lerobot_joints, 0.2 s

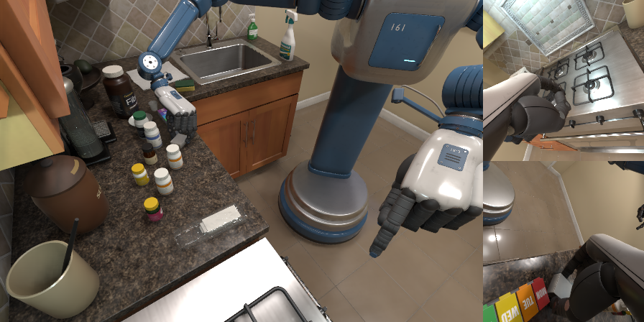R joints 65 97 -93 83 145 -60 -128, 498 -750 22, 33 -4 -94, 14 99 1, 22, tips 20 35 177, 21 96 178, 9 62 99, -14 57 89, -30 56 80. L joints 69 11 -60 86 36 -81 40, 852 -109 215, 11 0 -99, -93 35 -10, 0, tips 47 -111 134, 41 -156 172, 8 -57 91, -14 -53 83, -31 -53 77. Torso joints 462. Camera 1181 -356 642, -69 -15 -70, -23 97 2
{"right_j1.pos": 65.2, "right_j2.pos": 96.9, "right_j3.pos": -92.6, "right_j4.pos": 82.8, "right_j5.pos": 144.5, "right_j6.pos": -60.0, "right_j7.pos": -128.2, "right_grip.pos": 16, "right_thumb_x.pos": 20.4, "right_thumb_y.pos": 35.4, "right_thumb_z.pos": 176.5, "right_index_x.pos": 21.4, "right_index_y.pos": 95.8, "right_index_z.pos": 177.8, "right_middle_x.pos": 8.9, "right_middle_y.pos": 61.9, "right_middle_z.pos": 98.9, "right_ring_x.pos": -13.7, "right_ring_y.pos": 56.8, "right_ring_z.pos": 88.9, "right_little_x.pos": -29.7, "right_little_y.pos": 56.4, "right_little_z.pos": 79.9, "left_j1.pos": 69.4, "left_j2.pos": 11.0, "left_j3.pos": -60.3, "left_j4.pos": 86.3, "left_j5.pos": 35.9, "left_j6.pos": -81.1, "left_j7.pos": 40.4, "left_grip.pos": 0, "left_thumb_x.pos": 46.6, "left_thumb_y.pos": -110.7, "left_thumb_z.pos": 134.4, "left_index_x.pos": 40.8, "left_index_y.pos": -156.2, "left_index_z.pos": 172.0, "left_middle_x.pos": 7.5, "left_middle_y.pos": -57.1, "left_middle_z.pos": 91.0, "left_ring_x.pos": -13.7, "left_ring_y.pos": -53.3, "left_ring_z.pos": 83.0, "left_little_x.pos": -31.4, "left_little_y.pos": -52.9, "left_little_z.pos": 77.0, "t1.pos": 462.1}

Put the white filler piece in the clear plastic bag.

{"right_j1.pos": 65.5, "right_j2.pos": 97.7, "right_j3.pos": -91.4, "right_j4.pos": 83.7, "right_j5.pos": 143.6, "right_j6.pos": -60.8, "right_j7.pos": -126.7, "right_grip.pos": 5, "right_thumb_x.pos": 22.5, "right_thumb_y.pos": 54.8, "right_thumb_z.pos": 171.8, "right_index_x.pos": 23.6, "right_index_y.pos": 78.5, "right_index_z.pos": 173.5, "right_middle_x.pos": 8.9, "right_middle_y.pos": 61.9, "right_middle_z.pos": 95.0, "right_ring_x.pos": -13.7, "right_ring_y.pos": 57.3, "right_ring_z.pos": 84.9, "right_little_x.pos": -29.3, "right_little_y.pos": 57.2, "right_little_z.pos": 76.9, "left_j1.pos": 68.4, "left_j2.pos": 11.0, "left_j3.pos": -60.8, "left_j4.pos": 85.7, "left_j5.pos": 36.2, "left_j6.pos": -75.5, "left_j7.pos": 36.1, "left_grip.pos": 0, "left_thumb_x.pos": 46.6, "left_thumb_y.pos": -110.6, "left_thumb_z.pos": 134.4, "left_index_x.pos": 40.8, "left_index_y.pos": -156.0, "left_index_z.pos": 172.1, "left_middle_x.pos": 7.5, "left_middle_y.pos": -56.3, "left_middle_z.pos": 91.6, "left_ring_x.pos": -13.8, "left_ring_y.pos": -53.4, "left_ring_z.pos": 82.8, "left_little_x.pos": -31.2, "left_little_y.pos": -52.9, "left_little_z.pos": 77.7, "t1.pos": 462.1}
